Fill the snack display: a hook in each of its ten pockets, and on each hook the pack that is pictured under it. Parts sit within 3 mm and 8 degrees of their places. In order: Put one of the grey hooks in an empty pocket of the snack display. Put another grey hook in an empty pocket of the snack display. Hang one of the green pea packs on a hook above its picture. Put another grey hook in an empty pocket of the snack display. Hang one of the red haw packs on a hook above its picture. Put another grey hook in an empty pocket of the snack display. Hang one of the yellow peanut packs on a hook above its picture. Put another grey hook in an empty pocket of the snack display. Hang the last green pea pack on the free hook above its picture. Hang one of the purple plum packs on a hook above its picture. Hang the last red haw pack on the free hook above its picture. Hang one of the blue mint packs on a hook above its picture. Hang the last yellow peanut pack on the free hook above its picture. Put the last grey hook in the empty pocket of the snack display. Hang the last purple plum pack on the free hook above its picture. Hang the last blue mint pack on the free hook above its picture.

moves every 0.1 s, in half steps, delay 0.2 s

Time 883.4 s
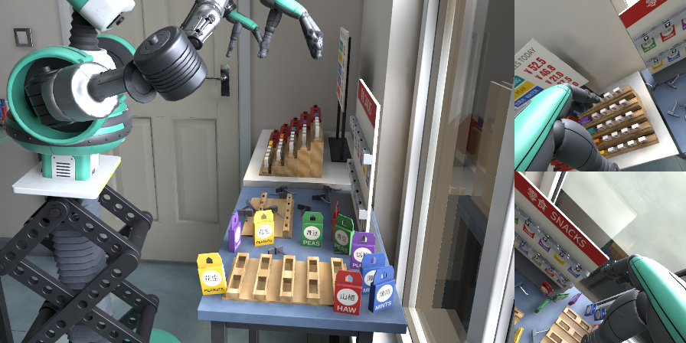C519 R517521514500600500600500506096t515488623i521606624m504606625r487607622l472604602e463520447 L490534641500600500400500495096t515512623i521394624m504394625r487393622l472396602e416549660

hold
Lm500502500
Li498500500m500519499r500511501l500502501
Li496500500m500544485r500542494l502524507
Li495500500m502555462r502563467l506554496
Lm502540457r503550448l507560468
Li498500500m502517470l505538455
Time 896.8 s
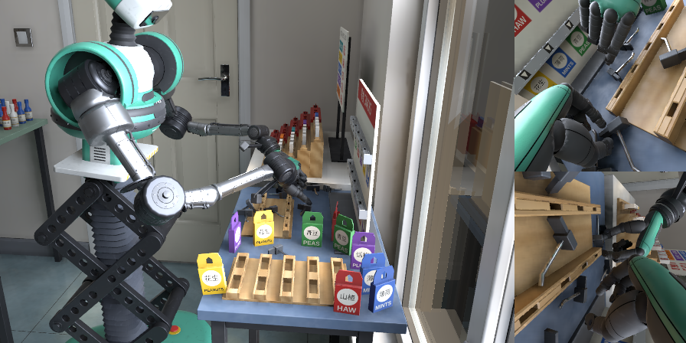C519 R532628567568569524468498595017t515524624i515569625m506544574r490540566l479539560e442599482 L525639603514598487425519563006t515469624i516440626m506456574r490460566l478461560e426597663

R420426495539504474500 Lt500496500i501506499
R429434497544504469500 Li500505499
R440442498548504468500e411510473 Lt500496500i500502500
R449450500548504468500e409520500 Lt500497499i500504499
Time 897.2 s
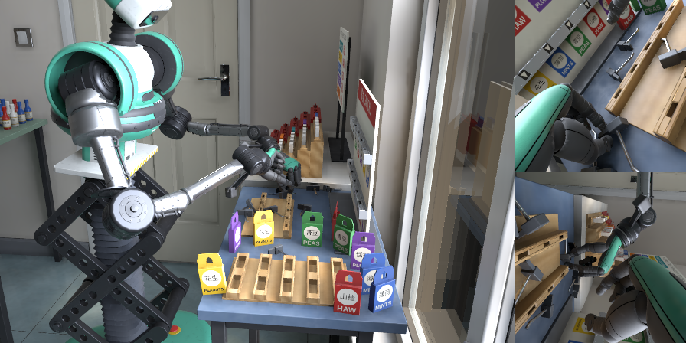C519 R515611567580547538468480593017t515524624i515570626m506544574r490540566l479539560e424602472 L525639603514598487425519563000t515465624i517447626m506456574r490460566l478461560e426597663

R457452502547514472500 L502492500498500500500t501494498i502508497m500500497r500500497l501500498
R464452505543528481500 L502472501497498503500t501492497i502511496
R473450509539538492500 L503448497487496507500t501491497i501509496m500500497r500500497l501500497e508498500
R481450513537544501500 L504428491475490516500t501490497i501510497m500500497r500500497l501500497
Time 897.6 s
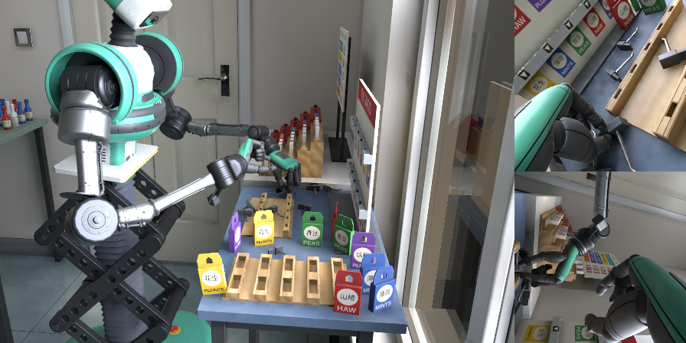C519 R506601568588521542468460586017t515524624i515570626m506544574r490540566l479539560e405607476 L525638603514598486425519563000t515464624i517448625m506456573r490460565l479461559e427597664

R494440516534540504500e472512544 L504430484468488520500m500500497r500500497
R505456513515528511500e567486453 L505446480470490520500m500500497r500500497l500500498
R516478508498518519500e624468408 L507464478476492518500i502510496m500500497r500500497l500500498
R521492503491514523500 L509470477478492518500
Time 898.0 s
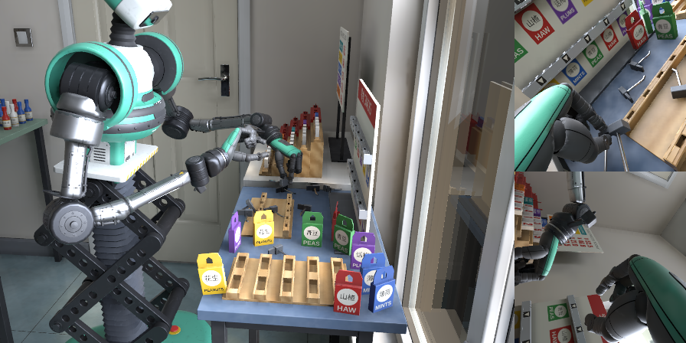C519 R503589570597514521491439579017t515524624i515570626m506544574r490540566l479539560e401609482 L525625601505595471419521555000t514464624i517449626m506456569r490460561l479461555e429598663

R527486508490514527500 L506462474474490521500m500500497r500499497l500499498
R539482515482516537500 L505452470467488527500
R545488516478516543500 L505444464461486534500t502490497m500500497l500499498
R542500510479514538500 L507442461460486537500
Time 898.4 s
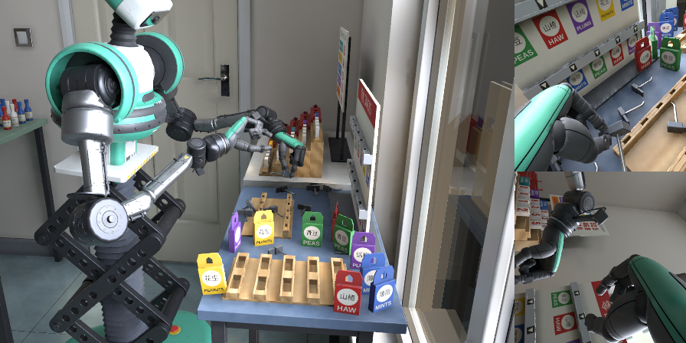C519 R510587571594534507514446583017t515524624i515570626m506544574r490540566l479539560e426602473 L526616594493587451412518544000t514464624i517449625m506456565r490460557l479460552e434599659

R528506505486508528500 L505440455462488538500m500499498r499499499l500499499
R513502501493504514500 L501442452466490537500
R502498500 L498450451471490534500
L497464455478492526500i501509497r500498499l500499500
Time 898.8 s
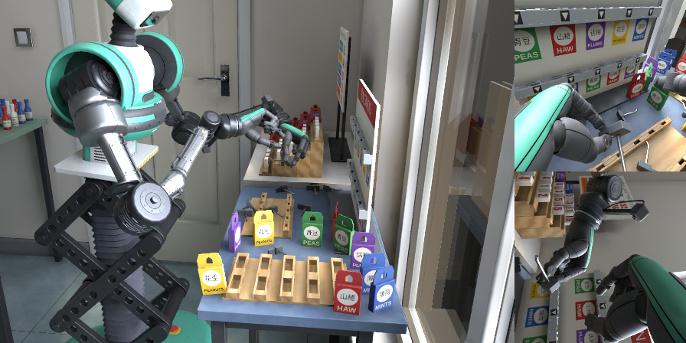C519 R516588572585552496529460587017t515524624i515570626m506544574r490540566l479539560e441598477 L527605586479570431406506534000t514464624i517449625m506455563r490459557l478459551e440601654

L498480466485496516500
L500492484
hold
hold
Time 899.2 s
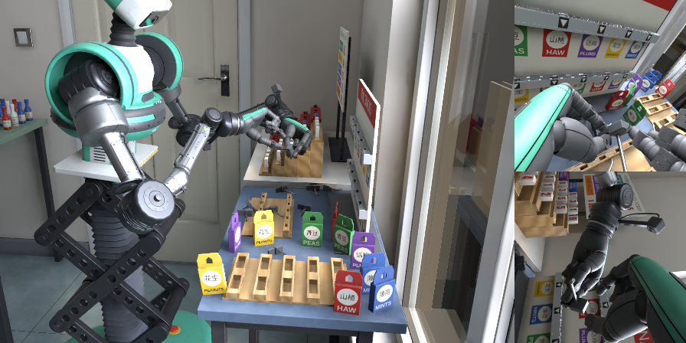C519 R516588572585552496529460587017t515524624i515570626m506544574r490540566l479539560e441598477 L526599577472555422405495530000t514463624i517448626m506455562r490457556l478458551e442602650

hold
R502506501501508496500
R505514503501518489500
R503520505503524487500
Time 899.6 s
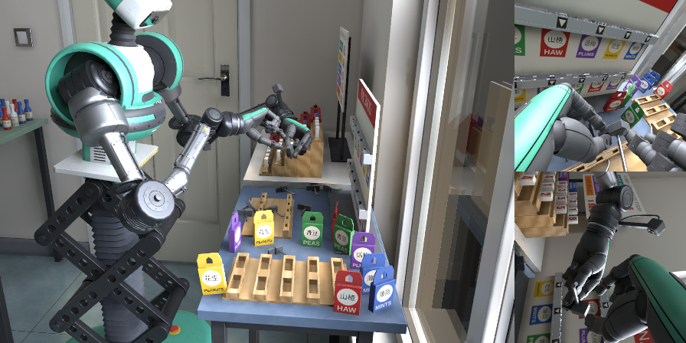C519 R516588572585552494530459586017t515524624i515570626m506544574r490540566l479539560e440598478 L526598577472555421405495530000t514464624i517448626m506455562r490457556l478458551e442602650

R505518505503522487500
R518518500502514491500
R530518497
R525512494500502498500
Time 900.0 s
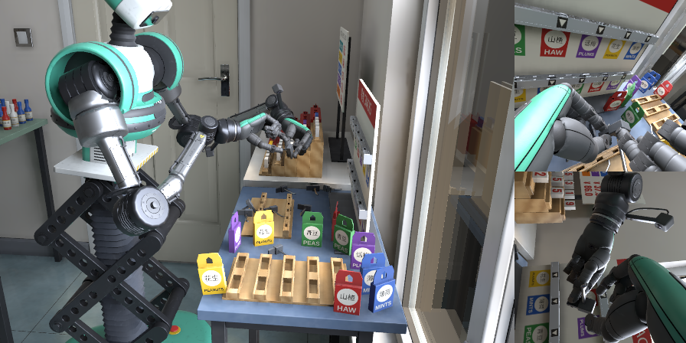C519 R518592572588545483538455581017t515524624i515570626m506544574r490540566l479539560e435604485 L526598577472555421405495530000t514464624i517448626m506455562r490457556l478458551e442602650

R512504497
hold
hold
hold
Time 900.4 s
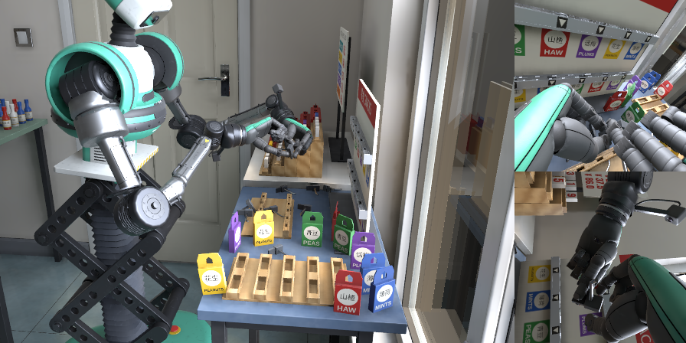C519 R521593571588544483539455581017t515524624i515570626m506544574r490540566l479539560e436604486 L526598577472555421405495530000t514464624i517448626m506455562r490457556l478458551e442602650

hold
Rt500506500i500494500
Rt499512500i500489500
Rt500503499i500498499 Lt503490497
Rt501508498i501493498m500500499r500500499l500500499
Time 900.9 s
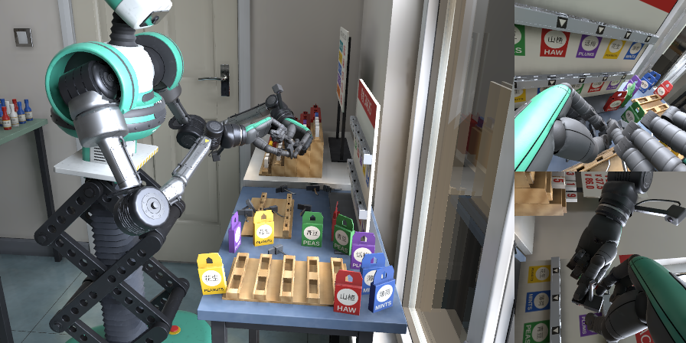C519 R521593571588544483539455581010t515530625i515565626m506544574r490540566l479539560e436604486 L526598577472555421405495530000t514464624i517448626m506455562r490457556l478458551e442602650

Rt501511496i502488496m500500497r500500497l501500497
Rt501514496i502486496
Rm500500497r500500497l501501497
Rm500500497r500500497l501500498
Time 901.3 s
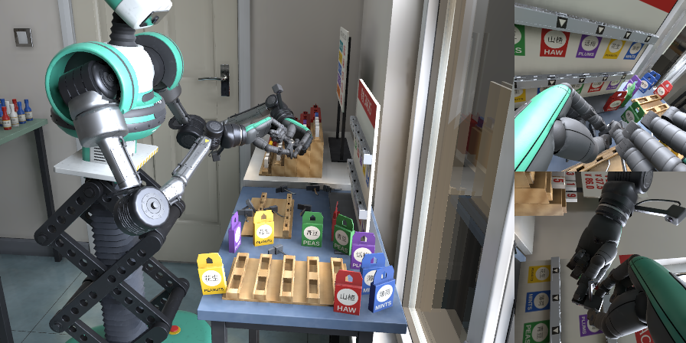C519 R521593571588544483539455581006t515532624i516562625m506544572r490540564l479539557e436604486 L526598577472555421405495530000t515464624i517448626m506455562r490457556l478458551e442602650

Rm500500497r500500497l500500498
Rm500500497r500500497l500500498
hold
Rm500500497r500501497l500501498 Lt502492498i501507498
